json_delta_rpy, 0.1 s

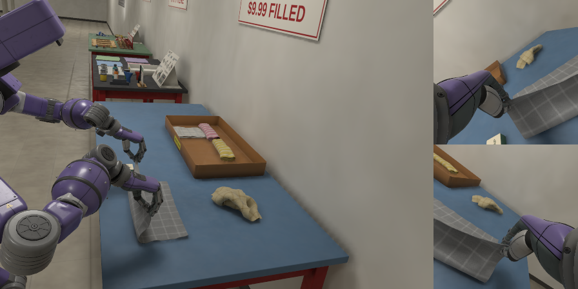R 535 -142 116, 21 -1 -98, 98 1 21, 0, tips 16 42 123, 22 54 125, 4 49 124, -13 47 122. L 536 198 116, 21 0 -98, -98 0 -21, 0, tips 15 -42 122, 21 -54 125, 4 -52 124, -12 -49 120. Base. Camera 373 -1010 694, 34 86 -37, 94 -32 12

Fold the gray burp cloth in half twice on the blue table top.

{"right": {"position": {"x": 8.5, "y": 0.0, "z": -6.5}, "rotation": {"roll": 0.0, "pitch": 2.8, "yaw": 0.0}}, "left": {"position": {"x": 8.6, "y": 0.0, "z": -6.9}, "rotation": {"roll": 0.0, "pitch": 2.8, "yaw": 0.0}}}
